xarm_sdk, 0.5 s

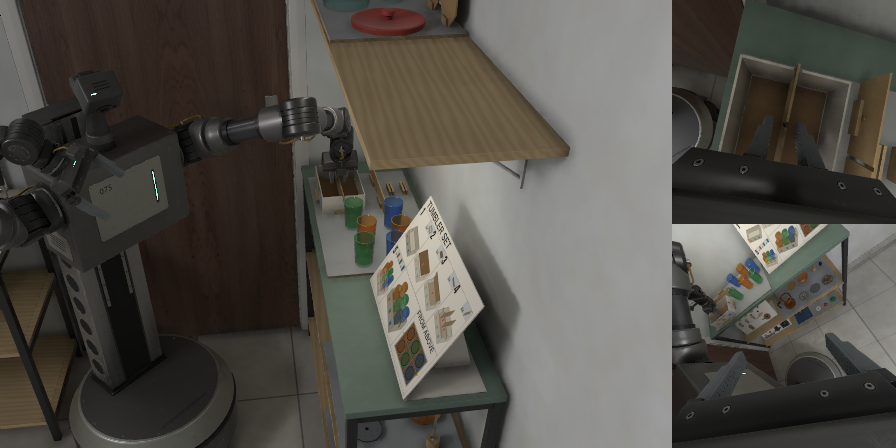R 290 -134 1203, 36 58 -73, 55 -77 -34, 110. L 293 656 877, -29 27 -92, 68 73 0, 30. Base. Camera 1446 -754 1964, -52 63 -57, 77 64 0
right.set_servo_cartesian([289.9, -134.3, 1202.8, -155.1, -36.4, 20.1])
right.set_gripper_position(850)
left.set_servo_cartesian([293.2, 656.0, 876.6, -180.0, -23.7, 137.2])
left.set_gripper_position(233)
base.move(0.0, 0.0, 0.0)

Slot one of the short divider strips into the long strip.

right.set_servo_cartesian([289.9, -134.1, 1202.8, -155.1, -36.4, 20.1])
left.set_servo_cartesian([310.5, 666.9, 911.4, -180.1, -23.7, 137.2])
base.move(-0.1, 0.0, 0.0)
